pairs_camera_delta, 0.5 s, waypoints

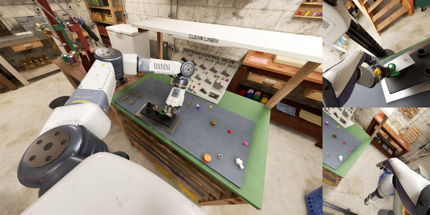R 421 212 86, 0 68 73, 60 -58 54, 96, tips 15 -12 123, 21 106 124, 4 106 125, -13 107 122, -28 104 102. L 51 21 585, 0 69 73, 45 -65 61, 17, tips 17 -29 124, 25 -62 125, 7 -62 124, -10 -43 55, -22 -42 51. Base. Head 37 47. Camera 1403, 0 -68 -73

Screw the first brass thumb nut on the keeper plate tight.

R: position x=-1 y=+0 z=-1 | L: position x=-2 y=+0 z=-1 rotation rx=+0.2 ry=-18.0 rz=-18.8 grip=+10 thumb thumb_x=+0 thumb_y=+6 thumb_z=+0 index index_x=+0 index_y=-5 index_z=+0 middle middle_x=+0 middle_y=-6 middle_z=+0 ring ring_x=+0 ring_y=+0 ring_z=+0 little little_x=+0 little_y=+0 little_z=+0 | base forward=+0 left=+0 turn_left=+0.0 | head pan=-0.1 tilt=+0.0
